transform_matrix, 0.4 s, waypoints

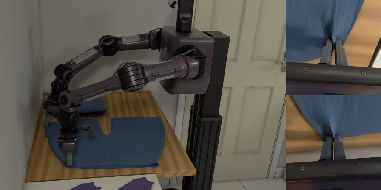R 693 -142 18, 35 0 -94, 0 100 0, 3. L 575 231 16, 1 0 -100, 0 100 0, 6. Base. Camera 551 1460 813, -20 -91 -37, -98 20 6
right matrix: -0.938 0.005 0.347 0.693 0.005 1.000 0.000 -0.142 -0.347 0.001 -0.938 0.018; gripper: 0.003
left matrix: -1.000 0.003 0.008 0.575 0.003 1.000 -0.001 0.231 -0.008 -0.001 -1.000 0.016; gripper: 0.006
base: 0.000 0.000 0.000

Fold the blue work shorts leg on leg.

right matrix: -0.941 0.001 0.340 0.683 0.000 1.000 -0.003 -0.140 -0.340 -0.003 -0.941 0.058
left matrix: -0.997 0.003 0.081 0.570 0.003 1.000 0.003 0.232 -0.081 0.003 -0.997 0.036; gripper: 0.007
